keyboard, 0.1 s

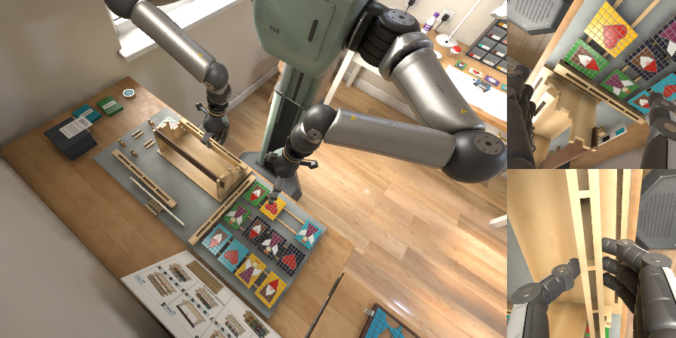R -73 787 565, -10 99 -13, 61 16 77, 18, tips 0 -19 145, 23 17 147, 0 17 147, -23 17 147. L 137 700 375, -18 98 2, -6 1 -100, 126, tips 0 76 145, 23 -74 147, 0 -74 147, -23 -74 147. Base. Camera 1742, 9 86 50, 99 -11 0

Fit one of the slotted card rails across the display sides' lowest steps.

R> x15
